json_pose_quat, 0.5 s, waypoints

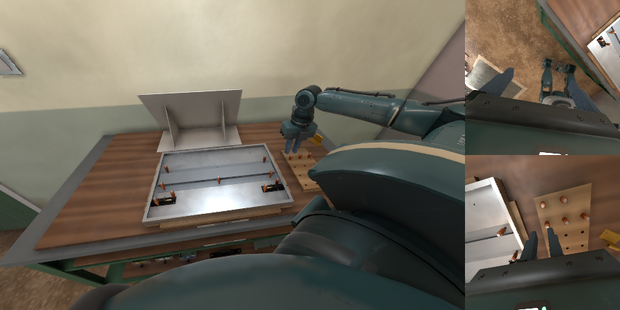R 313 -526 92, 0 0 -100, -51 -86 0, 21. L 333 249 372, 0 0 -100, 0 -100 0, 110. Base. Head -39 42. Camera 94 -53 485, 58 -47 -67, -63 -78 0
{"right": {"position": [0.313, -0.526, 0.092], "rotation": [0.002, -0.964, 0.265, -0.001], "gripper": 0.021}, "left": {"position": [0.333, 0.249, 0.372], "rotation": [0.000, 1.000, 0.000, 0.000], "gripper": 0.110}, "base": [0.000, 0.000, 0.000], "head": [-0.680, 0.731]}

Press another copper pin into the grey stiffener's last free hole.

{"right": {"position": [0.309, -0.538, 0.054], "rotation": [0.000, -0.964, 0.265, 0.000]}, "head": [-0.678, 0.729]}
